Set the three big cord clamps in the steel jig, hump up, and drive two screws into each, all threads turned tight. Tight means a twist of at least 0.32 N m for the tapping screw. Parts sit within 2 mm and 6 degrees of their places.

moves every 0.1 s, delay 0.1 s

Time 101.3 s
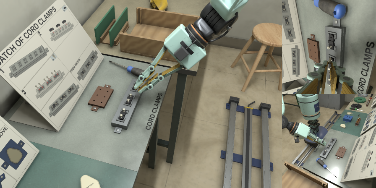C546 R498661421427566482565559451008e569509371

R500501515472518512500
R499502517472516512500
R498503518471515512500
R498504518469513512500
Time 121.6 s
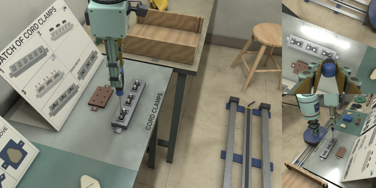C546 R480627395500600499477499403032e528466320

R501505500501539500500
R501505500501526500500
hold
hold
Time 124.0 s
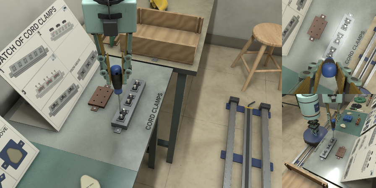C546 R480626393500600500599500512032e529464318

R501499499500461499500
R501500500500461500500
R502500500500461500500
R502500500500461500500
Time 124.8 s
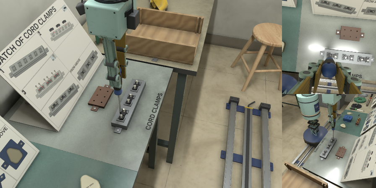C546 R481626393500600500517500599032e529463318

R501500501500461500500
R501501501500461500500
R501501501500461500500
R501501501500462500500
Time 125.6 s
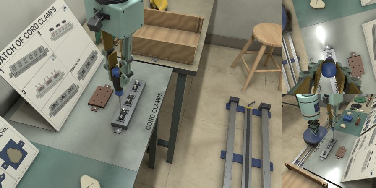C546 R482627394500600500415500553032e529464319

R500506500501511500500
R500505499500528500500
R500505499500537500500
R500505498500540500500
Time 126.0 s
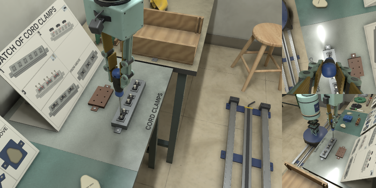C546 R482627394500600500424500565032e529464319

R500505498501542500500
R499505499500542500500
R499505499500541500500
R499505499500541500500
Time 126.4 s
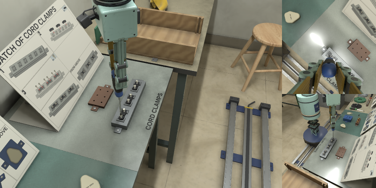C546 R481627393500600500482500598032e529464319

R499505498501542501500
R499505499500542500500
R499505500500541500500
R499505500500541500500
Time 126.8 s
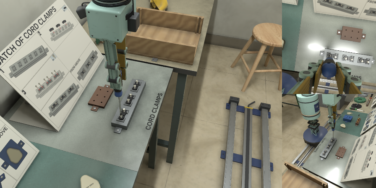C546 R481627393500600500542500591032e528464319

R499505499501541500500
R499505499500541500500
R499505500500542500500
R499505501500542501500
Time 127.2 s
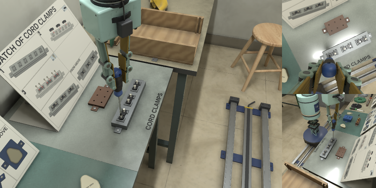C546 R480628392501600501582499557032e528464318

R499505500500541501500
R499505500500541500500
R498505501500542500500
R499505501500541501500
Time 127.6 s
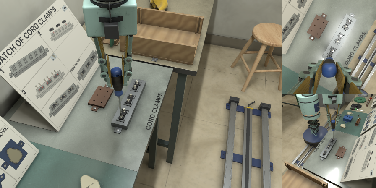C546 R480628393501600501600499492032e527465319

R500505501500541501500
R500505501500541501500
R499505502500542501500
R500505502500542501500
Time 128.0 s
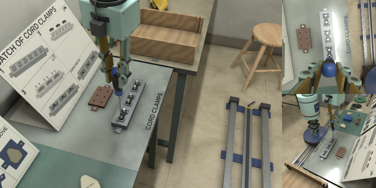C546 R480628393501600500577499437032e527465319

R500505501501541501500
R500505501501541501500
R500505501501542501500
R501505502500542501500
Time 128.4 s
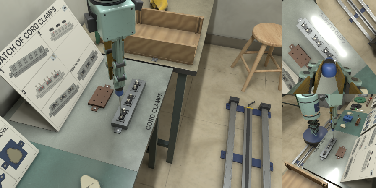C546 R480628394501600500527500404032e527465320

R501505502500541501500
R501505501501541501500
R501505500501542500500
R501505501501542500500
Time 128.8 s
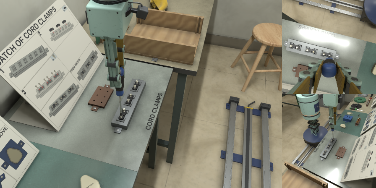C546 R480628394500600499467500406032e528466320

R501505501501531501500
R500505500501514501500
hold
R499505500501502500500
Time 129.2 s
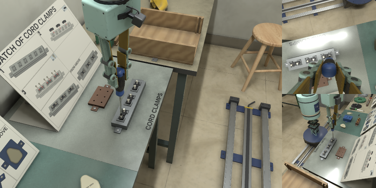C546 R481628395500600500437500422032e528466320

hold
hold
R500501500501497501500
R500495499501492500500
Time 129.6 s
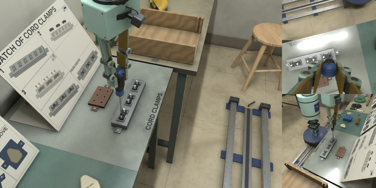C546 R480628395500600500437500422032e528465320

R500493499501481500500
R499495499500468500500
R499499500499462500500
R499500500499460500500
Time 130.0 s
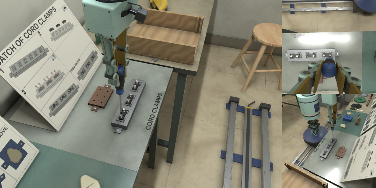C546 R480626394500600500470500405032e529464319

R499500499500460500500
R499500499500460500500
R499500499500459500500
R500500499500459500500
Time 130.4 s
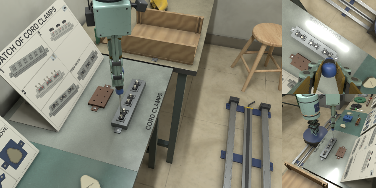C546 R480626394500600500531500405032e528464319

R500500498500460500500
R500500498500460500500
R500500499500460500500
R500499499500460500500
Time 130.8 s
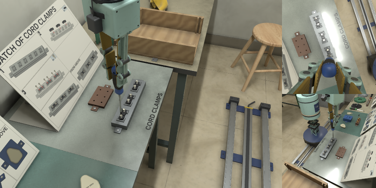C546 R480626393500600500581500441032e528464318

R500499499500460500500
R500500499500461500500
R501500500500461500500
R501499499500461499500
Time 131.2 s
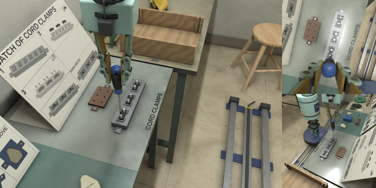C546 R480626393500600500600500498032e529464318

R501499499500461500500
R501500500500461500500
R502500500500461500500
R501500500500461500500
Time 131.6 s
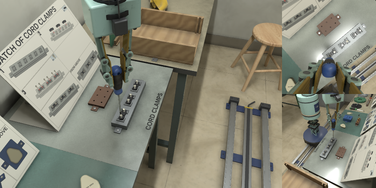C546 R481626393500600500583500555032e529464318

R501500500500461500500
R501500500500462500500
R501500500500461500500
R501499501501461500500
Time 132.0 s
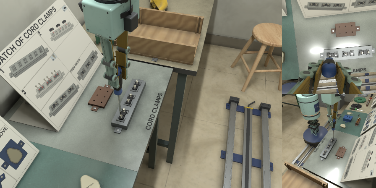C546 R481626393500600500538500593032e529464318

R501499501501461500500
R501500500500461500500
R501501501500461499500
R501501501500461499500
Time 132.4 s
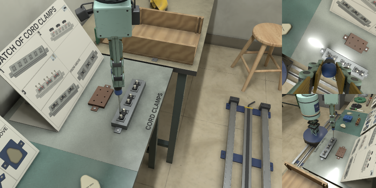C546 R481626393500600500478500598032e529463318

R500501501500461500500
R500502501500461500500
R500502501500460500500
R500502501500466500500
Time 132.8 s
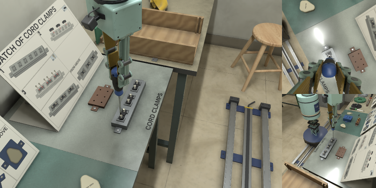C546 R481627393500600500426500567032e529464319

R500505501
R500507500500504500500
R500505500500523501500
R500505499500535501500
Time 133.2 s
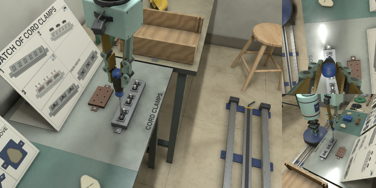C546 R481628394500600500418500557032e529465319

R500505499500540500500
R499505498500541500500
R500505498501542500500
R500505499500541501500
